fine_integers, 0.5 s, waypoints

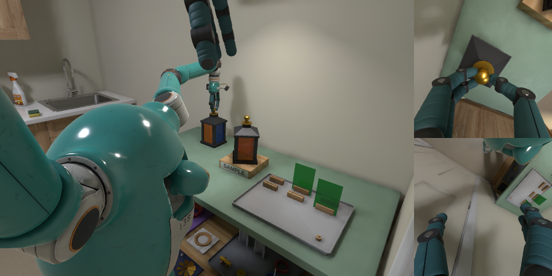R 237 -178 550, 25 0 -97, 0 100 0, 126, tips 0 -75 146, 12 74 147, -12 74 147. L 101 792 210, -1 0 -100, -17 -99 0, 18, tips 0 19 145, 12 -17 147, -12 -15 147. Base. Camera 275 -481 561, -15 91 -38, 99 16 0
23680,-17797,55020,3,28930,62,12610,0,-7490,14558,1152,7365,14673,-1152,7365,14673,10141,79218,21019,-31292,2602,168,1794,0,1863,14525,1152,-1747,14669,-1151,-1534,14657,0,0,0

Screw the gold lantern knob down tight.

23718,-17769,55019,3,28933,60,12610,0,-7487,14560,1152,7360,14675,-1151,7360,14675,10283,79303,21015,-31296,2605,147,4131,0,3251,14545,1151,-3078,14681,-1151,-3140,14688,0,0,0
